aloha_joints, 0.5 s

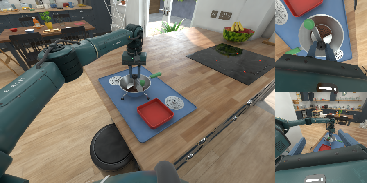R joints 44 40 22 118 -64 91 -23, 360 -237 436, 31 94 -13, 93 -28 23, 110. L joints 91 12 -86 43 -92 93 -143, 625 135 136, 0 0 -100, -11 99 0, 29. Torso joints 471. Base. Head 11 41. Camera 111 17 486, 74 15 -66, 20 -98 0
[1.580, 0.205, -1.509, 0.744, -1.610, 1.619, -2.489, 0.26, 0.764, 0.698, 0.388, 2.064, -1.125, 1.589, -0.395, 1.00, 0.471, 0.000, 0.000, 0.000, 0.200, 0.720]

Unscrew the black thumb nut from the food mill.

[1.579, 0.206, -1.504, 0.748, -1.617, 1.622, -1.496, 0.21, 0.764, 0.698, 0.388, 2.064, -1.125, 1.589, -0.395, 1.00, 0.470, 0.000, 0.000, 0.000, 0.200, 0.719]
